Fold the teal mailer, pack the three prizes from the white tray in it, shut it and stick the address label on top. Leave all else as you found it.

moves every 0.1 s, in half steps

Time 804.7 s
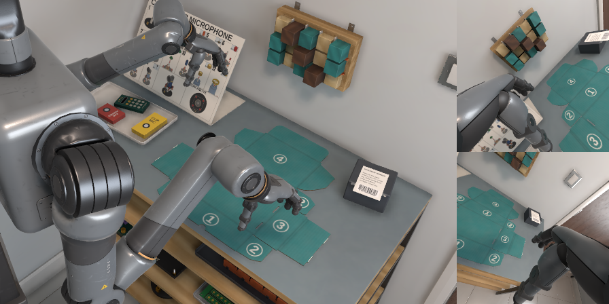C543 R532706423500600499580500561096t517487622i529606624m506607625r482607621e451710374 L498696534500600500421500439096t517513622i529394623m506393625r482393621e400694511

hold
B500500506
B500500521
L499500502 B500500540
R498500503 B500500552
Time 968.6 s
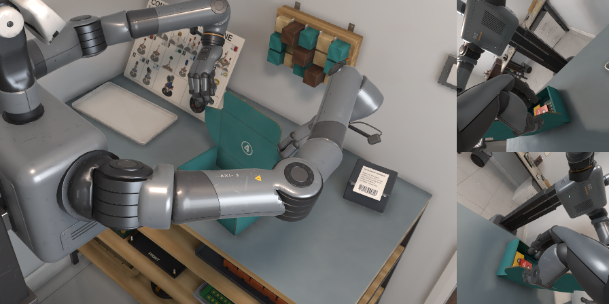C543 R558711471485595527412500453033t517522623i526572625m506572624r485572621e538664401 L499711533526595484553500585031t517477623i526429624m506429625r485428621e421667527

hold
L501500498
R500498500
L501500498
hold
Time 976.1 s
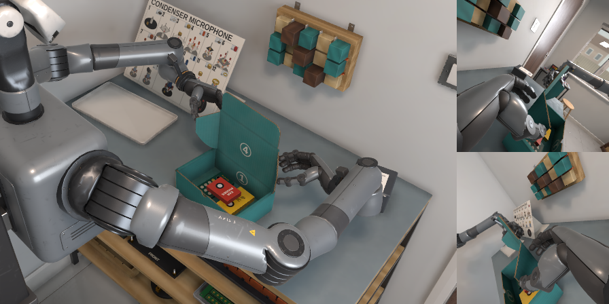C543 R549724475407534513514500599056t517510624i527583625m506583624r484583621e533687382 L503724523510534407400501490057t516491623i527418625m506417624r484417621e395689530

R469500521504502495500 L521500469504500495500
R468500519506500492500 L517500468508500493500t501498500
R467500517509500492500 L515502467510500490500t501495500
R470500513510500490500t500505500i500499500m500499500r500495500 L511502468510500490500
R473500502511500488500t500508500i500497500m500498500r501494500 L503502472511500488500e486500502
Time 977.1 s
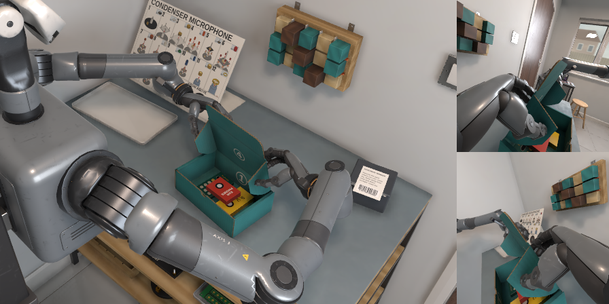C543 R536727475420554526510469595050t517513624i527581625m506580624r485576621e529691368 L502727510523554419405531495056t517490624i527417625m506417624r484417621e385693529

R474518475530500470500 L475518476529500469500
R477520477527500471500t499500500i500499500 L477520477529500472500t499497500
R480522480525500474500m500501500 L480520480527500475500
R481522483524500475500 L483522482524500475500e471520483
R484524485524500475500i500499500 L487524485521500476500e476522482
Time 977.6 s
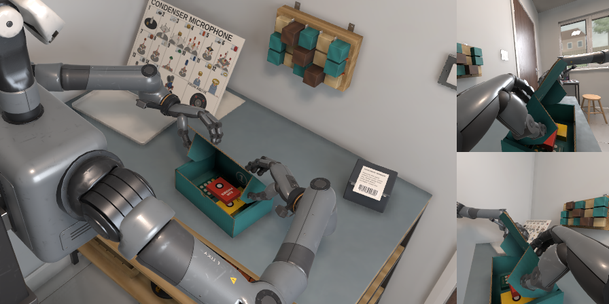C543 R530732470436565541499446584052t516513624i527582625m506580624r485576621e522696358 L497732505538565434416555505056t517489624i527417625m506417624r484417621e374699525

R487524488521500479500t501500500 L490522487520500477500
R492516494511500488500 L493514492512500487500
R498508499505500496500
hold
Rt499500500 Lt500499499i500501499
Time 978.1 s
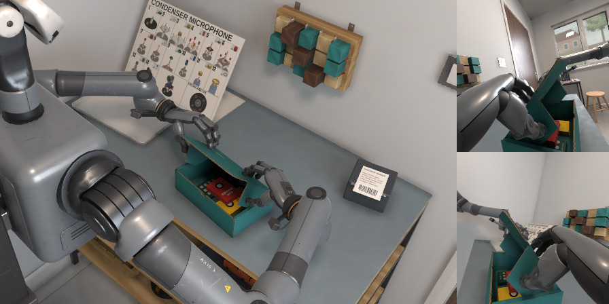C543 R529735469441566546494440579052t517512624i527582625m506580624r485576621e519699355 L496735504544566439421561509056t516489624i527417625m506417624r484417621e371702522

R498500499499502502500t499500500i500499500
R498504493505508506500i500499500
R495508486510516513500t501500500i500501500r500501500 Li500501500
R495510484514520518500t501498500i500501500m500502500r500502500e449544474 L501500498
R496508482513522520500t501497500i500501500m500503500r500503500e436556479
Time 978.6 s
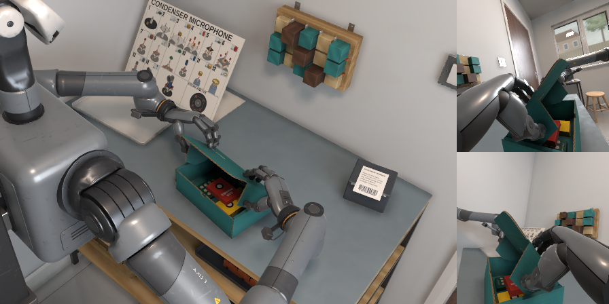C543 R529736467441557557509434575055t517511624i527584625m506581624r485577621e513704351 L496735504543566439421560509056t516489623i527417624m506417624r484417621e371702522

R499510482513524522500t501497500i500502500m500504500r500503500e432554481 Lt500498501i500501501
R501508483513524525500t501493500i500505500m500506500r499507500e431548485
R500508490512524524500t501487500i501512500m500511500r499516500e433546492 Lt501499501
R498504496509520522500t500483499i501513499m500512500r498517500e446534494
R494498508507516518500t500485499i501507500m500509500
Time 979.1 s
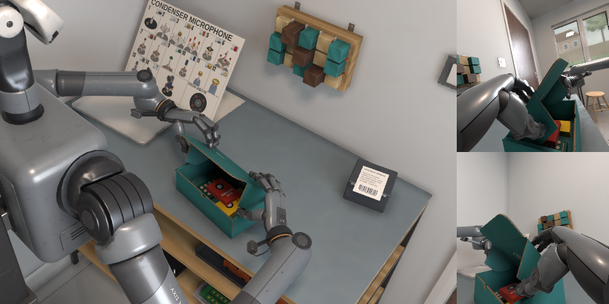C543 R528737465444538574537432563083t517496623i528597625m506594624r483594621e496716348 L496735504543566439421561509056t517489624i527417625m506417624r484417621e371702522

R492492517505514514500t500493499i500501500e468520503
R493494512502508507500t500502500
R498498503t500505501
Rt500505501
Rt500505501
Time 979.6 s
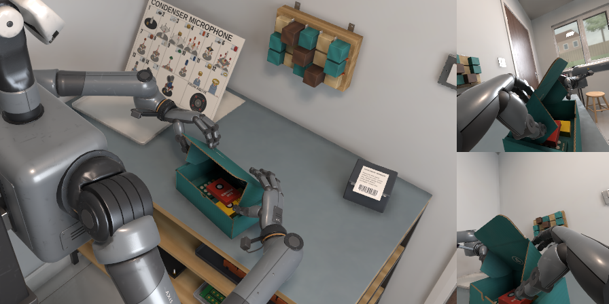C543 R527736467446534577543433560086t517494623i528597625m506597624r483597621e492719348 L496735504543566439421561509056t517489624i527416625m506417624r484417621e371702522

Lt500500499
Rt500505501 Li500502499
Rt500501500i500496500m500495500r500495500 Li500503499
Lt500501500
Ri500496500m500495500r500495500
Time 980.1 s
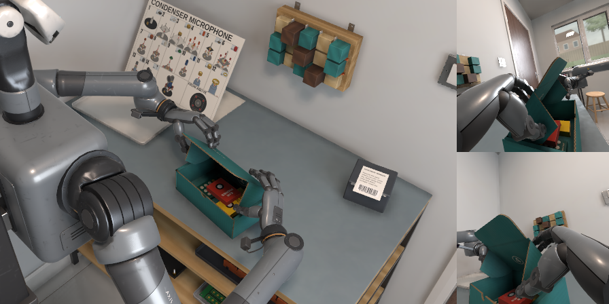C543 R527736467446534577543433560080t516496623i528593625m506592624r483592621e492719348 L496735504543566439421560509057t517490623i527416624m506417624r484417621e371702522

Ri500496500m500495500r500495500 Li500504500
Ri500496500m500495500r500495500
Ri500496500m500495500r500495500 Lt500499501
Ri500496500m500495500r500495500 Li500504501
Ri500496500m500495500r500495500
Ri500496500m500495500r500495500
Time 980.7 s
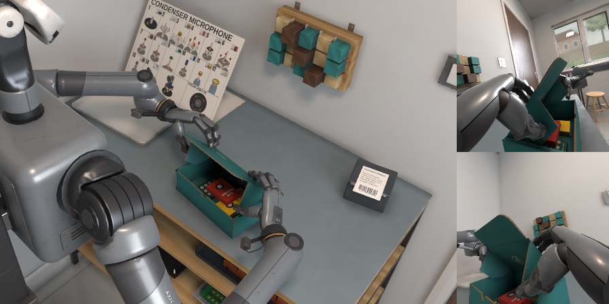C543 R527736467446534577543433560074t516495623i527587625m506584624r484584621e492719348 L496735504543566439421561509057t517490624i527416625m506417624r484417621e371702522

Ri500496500m500495500r500495500 Li500504500
Ri500496500m500495500r500495500
Ri500496500m500495500r500495500 Li500505500
Ri500495500m500499500r500495500
Ri500495500m500501500r500499500 Lt501498500
Ri500495500m500501500r500501500
Rt500503501i500499500m500499500r500499500
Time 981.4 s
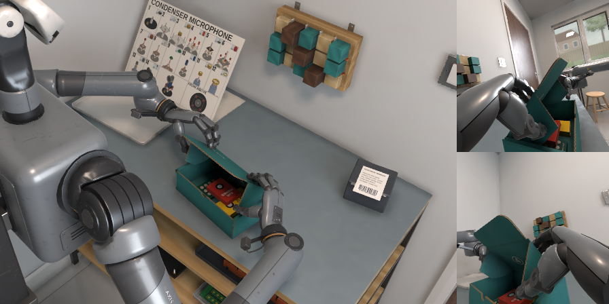C543 R527736467446534577543433560068t516494623i526579625m506580625r485578621e492719348 L496735504544566439421561509057t517490624i527417625m506417624r484417621e371702522

Rt501509502i500497500m500497500 Lt501498499i500504499
Rt501516502i500494499m500496499
Rt501520502i499491499m500495499r500498500
Rr500497499 Lt500498500
Rt500516501i499490499
R500500500500500500500m500494499
hold
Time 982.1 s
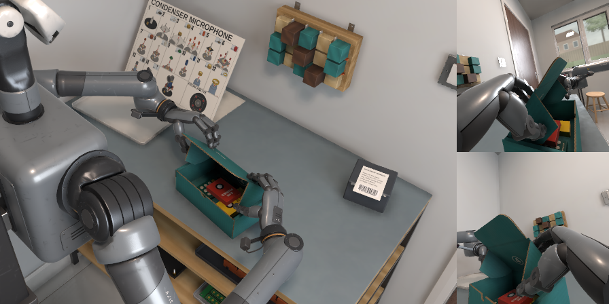C543 R527736467447534578544433560064t517498624i526579625m506579625r485578621e492719348 L496735504544566439421561509057t517490623i527417624m506417624r484417621e371702522

hold
Lt500497500i500505500
hold
R498498499
hold
R498498499 Li499505500
Li499505501
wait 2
L484498508499502502500t500500501i500503500m500498500r500498500
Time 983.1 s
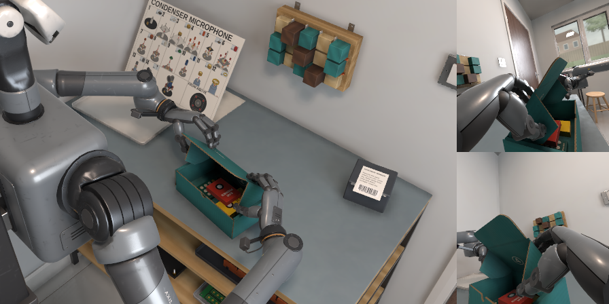C543 R527736467447534578544433559064t516498624i526579625m506579625r485578621e491719348 L496735504544566439421561509056t517490623i527417625m506417624r484417621e371702522

L471492515496504505500
L475482516502502507500t500501501
L489472512511496508500t500502500i500502500
L501468506519492512500i500499499
L506472502525490514500i500497499
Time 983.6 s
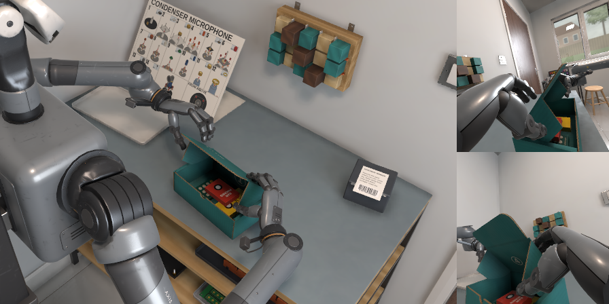C543 R527736467447534578544433560063t517499624i526579625m506579625r485578621e491719348 L492730507540573444417554511058t517491624i527419625m506415624r484415621e367694526

L506474502526488512500i500496499
L506472502526488512500i500497500e503406532
L508472503526488512500
L509474504526486512500
L507474500523486513500
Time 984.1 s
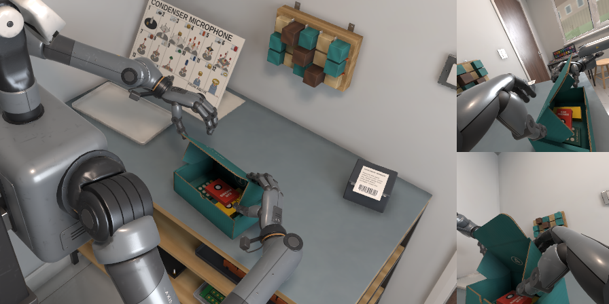C543 R527736467447534578544433560063t517499624i526579625m506579625r485578621e491719348 L494724509535588468410541513060t517491624i527415624m506415624r484415621e368670534

L505472496522486511500e500498500
L506474499523484510500e496534495
L506476502524482511500e504538495
L508474503524482511500
L513472492522478511500
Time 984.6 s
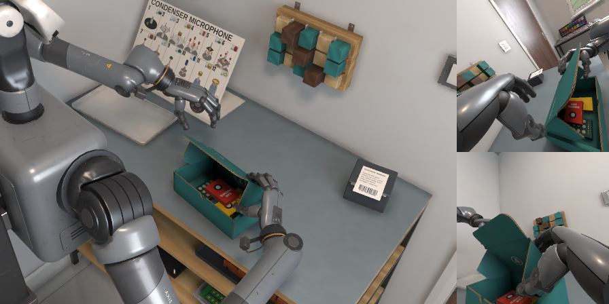C543 R527736467447534578544433560063t517499624i526579625m506579625r485578621e491719348 L495717510528596492404529507060t517491624i527415624m506415624r484415621e370673533

L529470469516460512500
L550466438506440512500e620542501
L578462404498422509500e686502496
Rt499514501 L591466383497416508500e729458473
L583474387496426505500e711452444
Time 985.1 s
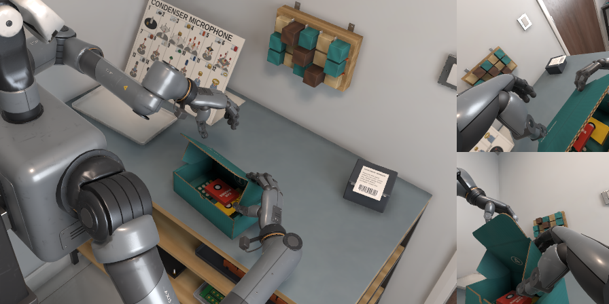C543 R527736467447534577544433560063t517499624i526579625m506579625r485578621e491719348 L510708492517598509413519454060t517491624i527415624m506415624r484415621e407675531

L558486411498446503500e650472435
L520502445499472502500e578492457
L491518473
L476530482
L476534479
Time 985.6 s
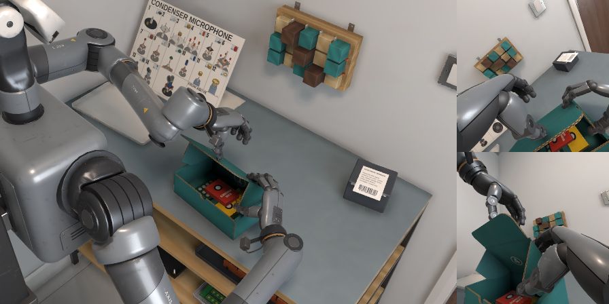C543 R527736467447534577544433560063t516499624i526579625m506579625r485578621e491719348 L514709477513598512428518433060t517491624i527415624m506415624r484415621e427674522

L477538477
L480542480
L485548486t500504499
Rt505517502i500494499m500496499r500498500 L489552492t500505499
L494552495t500506499e498514496
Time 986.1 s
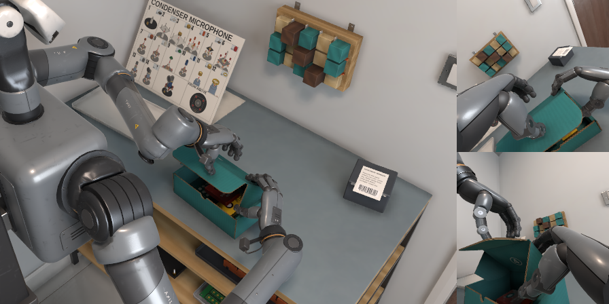C543 R527736467447534578543432559064t513497623i526577625m506578625r485578621e491719348 L510720473514598511427518433056t517487623i527415624m506415624r484415621e426679521

L500548500t500508500
L507540508
Rt505516502 L512536514
L515534516
L517530518e496520495
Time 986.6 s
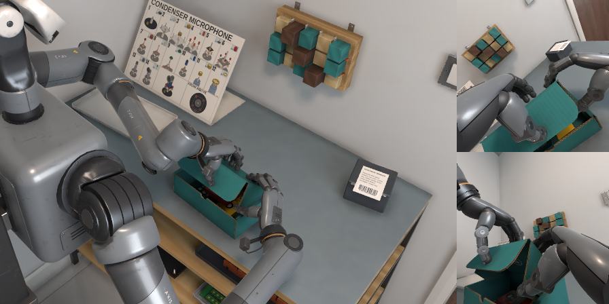C543 R527736467447534578544432559064t515498623i526578625m506579625r485579621e491719348 L512729475513599511427517434064t517495623i527415624m506415624r484415621e425682521

L518526519t500500501
L515520516t500498501
L509512512t501496501
Ri499491499m500495499r500497500 Lt501494500i500502500m500501500r500503500
Lt501491500i500504500m500502500r501506500
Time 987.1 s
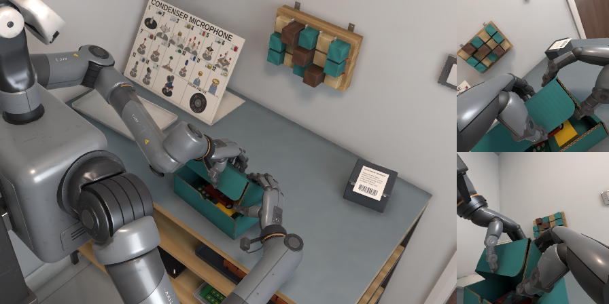C543 R527736467447534578544432559063t517499624i526579625m506579625r485578621e491719348 L515733477513599511427517434065t517496623i527415624m506415624r484415621e425684520

hold
Lt500492500i500505500m500502500r500504500
Lt501492500m500503500r500503500
Rt500514501 Li500505500r500501500
Lt501492500
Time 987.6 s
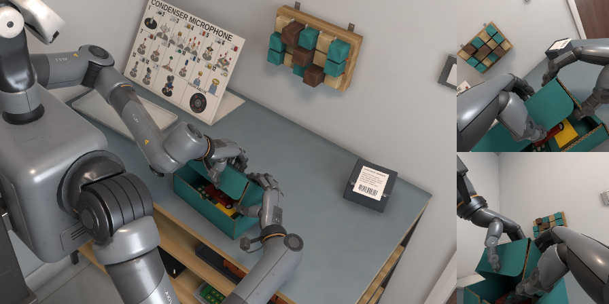C543 R527736467447534578544433559063t518499624i526579625m506579625r485578621e491719348 L515733478513598512427518434059t516493623i527417624m506417624r485421621e425684520

Li500505500m500502500r500501500
Rt500507501i500495500m500497500r500499500 Lt501495500i500503500
R498502499t501500500i500499500m500499500r500499500 Lt501497500m500501500
R500502497t500499500i500501500m500501500r500501500 Li500502500
Rt500498500i500501500m500502500r500502500 Lt501497500
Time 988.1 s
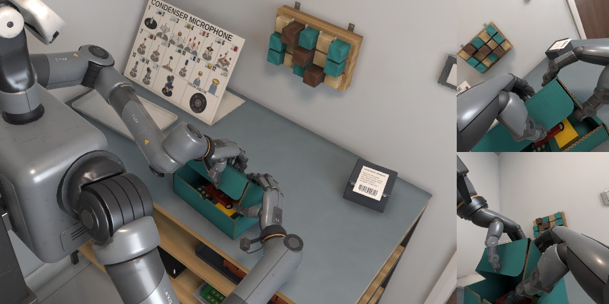C543 R527736466447534578544433560066t517497623i527580625m506580625r485579621e491719348 L515733478513598512427518434059t517493623i527418624m506418624r485421621e425684520

R507500490498496499500t500498501i500502500m500502500r500502500 Lt500497500
R519500479498492496500t500498501i500502500m500502500r500503500 Li500501500
R529498472496488495500t500493498i501513499m500513499r499512500 Lt500497500
R532498471490482493500t500495499i502518499m500518499r499516500
R541500499471482488500t500498499i501514499m500514499 Lt500497500
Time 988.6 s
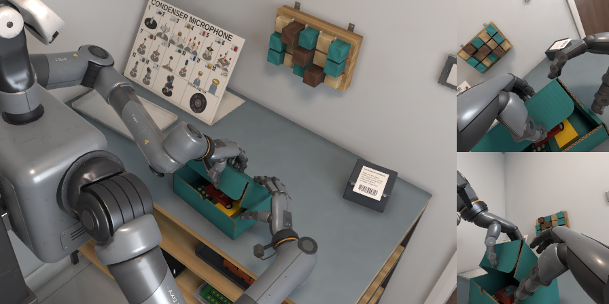C543 R532736461441539571535433566085t517490623i528593625m506592625r484591622e496716348 L515733478513598512427518434060t517494623i527417624m506418624r485421621e425684520

R557508541444490478500t500502501i500505500m500505500e610418514
R559518568427494467500t500503500i500499500e631388532
R548526572419492458500t500503500e625380557
R529536565421490458500t500504500 Lm500500501
R500544556433486462500i500499500 Lm500500501
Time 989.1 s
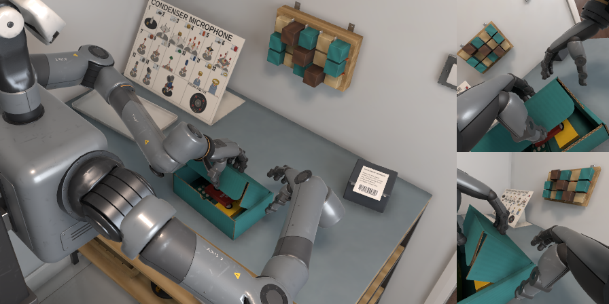C543 R545743473455586525515480597086t517495623i528597624m506597625r483597621e526691360 L515733478513598512427518434061t517494623i527417624m506418625r485421621e425684520

R480548540452488471500 Lm500501500
R472540514477494485500 Lm500501499
R475528496
R488514493
hold
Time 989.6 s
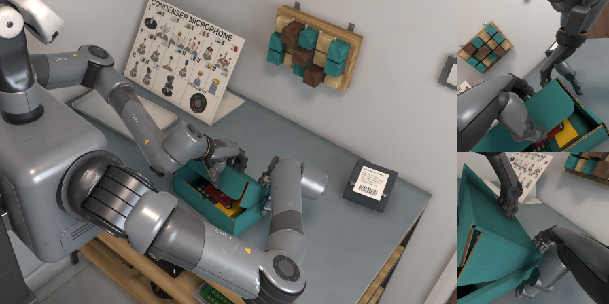C543 R541752476466594502508501600084t517496623i528597624m506597625r483597621e530690368 L515733478513598512427518434061t517494623i527417624m506417624r485421621e425684520

hold
hold
Ri500499501
R498500499 L500502500500498500500
L498510496500496500500
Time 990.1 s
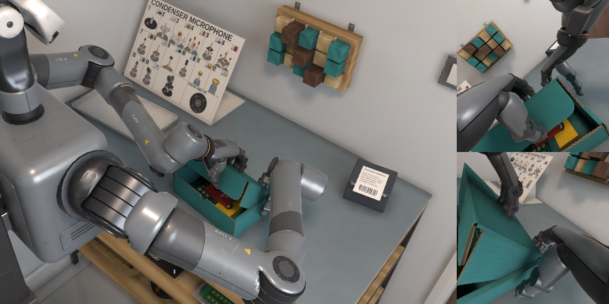C543 R541752476466594503508500600084t517496623i528598625m506597625r483597621e530690368 L515733478513598512428518433061t516494623i527417624m506417624r485421621e425684520

L494518491501492498500
L491524488502492497500
Ri500498500 L491526488504494498500
L492526491505496496500
L490526493508498493500
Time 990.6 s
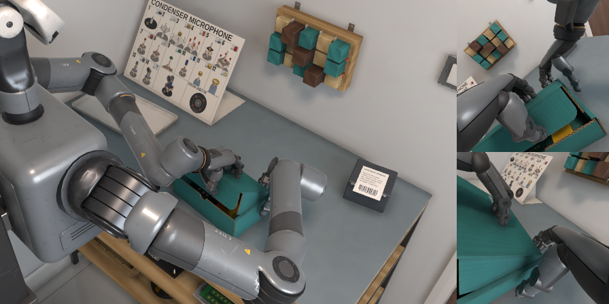C543 R541752476466594503508500600084t517496623i528597625m506597625r483597621e530690368 L513738475517597517432524431061t516495623i527418624m506417624r485420621e426688517

L492526491510500490500
L492524491512500487500
L494516495509500492500
L497508498502500497500r500500499
Ri500498500
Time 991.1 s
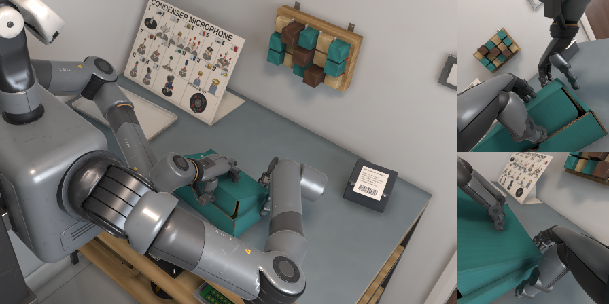C543 R541752476466594503508500600084t517496623i528597625m506597625r483597621e530690368 L512741474524594524434534433062t516495623i527417624m506416624r484420621e427690516

hold
L500502500498500503500
Ri500498501 L500502503490500510500e499492504
L502502504481500518500
Ri500497501 L502502504476500522500
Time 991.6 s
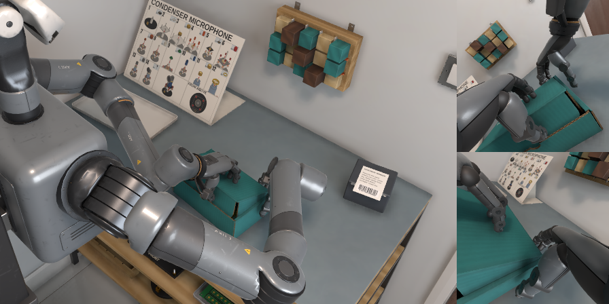C543 R541752476466594503508500600084t517496623i528597625m506597625r483597621e530690368 L512740474516597516432523431062t516495623i527417624m506416624r484420620e426689517

L500504503476500522500
L499508502479500521500
L498512499480500520500
L497514498481500518500
L495514496484500515500
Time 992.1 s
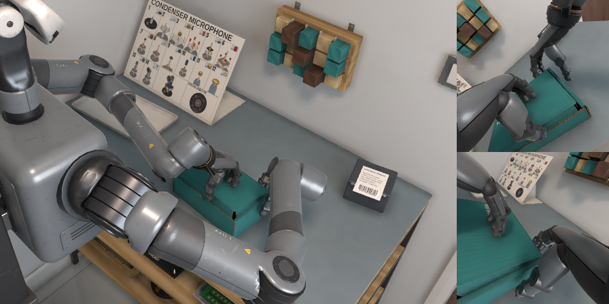C543 R541752476466594503508500600084t517496623i528597625m506597625r483597621e530690368 L512742474499600499430499429061t516493623i527418624m506415624r484420620e425690517

L495516496490500510500e500500500
L497516498494500505500t500499500i500498500m500500501r500496501
L498516499i500497500r500495501
Ri500499500 L497518498498500503500m500498500
L498514499m500498500
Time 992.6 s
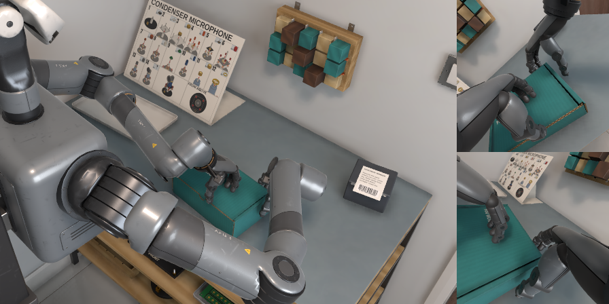C543 R541752476466594502508500600084t517496623i528596625m506597625r483597621e530690368 L511745473496600495430494429060t517491623i527415624m506415624r484416621e425690517

L498508499
hold
Ri500499500 Lm500499501
R503498500t499503500i500500499m500498500r500498500 L500506500t500496501i500503501m500501501r500502500
R521486489t499508500i500501500m500492500r501493500 L496486502t500491500i499508500m500507500r501508500
R543472473502502497500t500512500m500488500r501489500 L492466507t500487500i499512500m500512500r501512500
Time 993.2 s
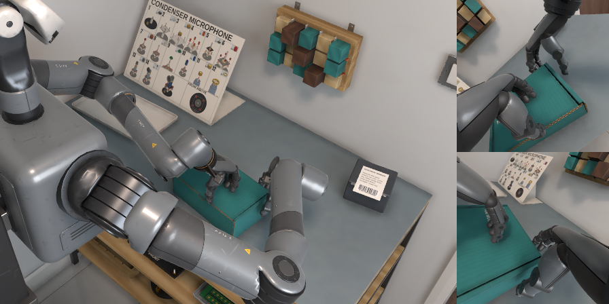C543 R543751475466594502508500600079t517499624i528596624m506595625r483594621e530689368 L510744473496600495430493429055t517488624i527418625m506417625r484418621e425690517

R550470458512514487500t500512500m500488500r501489500 L490460510500502500500t500489500i499512500m500512500r501512500
R542474449524526475500t500512500m500488500r501489500 L489470512500506500500t500490500i499512500m500512500r501511500
R530480450530530470500t500511500m500488500r501488500 L489482512500510500500t500492500i500505500m500505500r501506500
R522486461531530469500t500510500m500488500r501488500e459488421 L490488513501514498500t500498500i500505500m500505500r500504500
R513490472533528470500t500509500m500495500r500495500e433550429 L492492514500516500500t500497500
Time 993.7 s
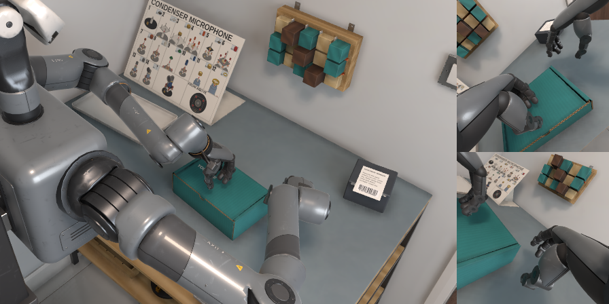C543 R554745464490596527526477594053t517517624i528597625m506575625r485576621e524681348 L508737476496600496425494434026t517474624i525432625m506431625r486432621e420687522

R513490472536528469500t500501500m500496500r500495500e391618435 L491492518498520499500t500497499i500504499
R524492458541536463500t500501500e352654450 L486490525500532497500t500499500i500501500
R533494450541536463500t500498500m500499500r499506500e348634475 L481488528500544497500t500499500e447470537
R534500458533522473500t500504499i500497500m500499499r499507500e398580495 L479488531500552497500e438464536
R541506476526510482500t500502500m500499500r500498500e457536507 L478490539500562497500e432462534
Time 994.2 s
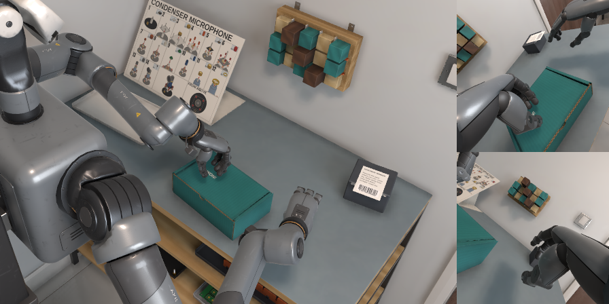C543 R561742456526580555535439572047t517520624i528596625m506572625r485577621e494709338 L504735483496600497407495462022t517472623i525434625m506433625r486433621e409680530

R557510491522504487500t500502500i499492500r500494500 L477494543500572497500e426456532
R568508504519502492500i499489499 L479494544498576496500e435446526
R572506514515500494500i499489500 L479496541498576496500e453434519
R573506523512500494500i499489500 L479496541498574496500e473426512
R572506527509500494500i499488500 L479496541500570497500
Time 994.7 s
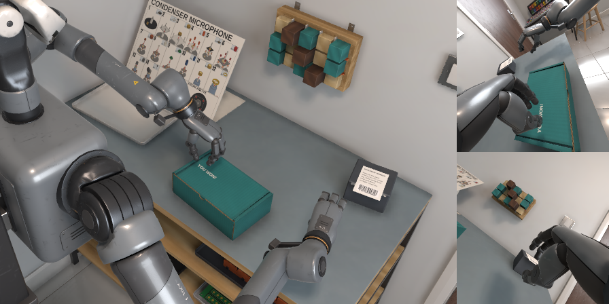C543 R579743458533567567530426560038t517522624i527582625m506571625r485571621e501712346 L498734494497600500405498530022t517472623i525434625m506434625r486433621e394665536

R571508532508500496500i500495500 L480498543501568496500
R570510533507502498500t500507499m500498499 L481500538501568496500
R579512542504502498500t500501500i500497500m500501500 L488498526500550497500
R596518555504500498500t500502500i500497500m500499500 L493498510497524500500
R582512547t500497500i500498500m500501500e563476593 Le503514500
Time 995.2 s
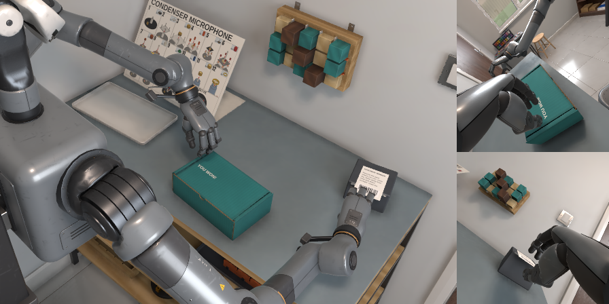C543 R601746469534562571528421555031t517525623i526574625m506571625r485571621e516709366 L494733503501600500429500570022t517472623i525434625m506434625r486433621e393661536

R545504524t500499500i500499500 L501502498499502502500
Rt500498500i500498500
hold
Ri500498500 L498498499
hold
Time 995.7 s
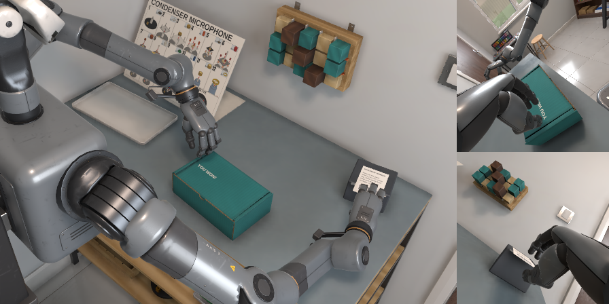C543 R606746471535562571528421555032t517523623i526572625m506571624r485571621e520707372 L494733502500600500430500571022t517472623i525434625m506434625r486433621e394662536

hold
R502504501
R500502500
hold
hold
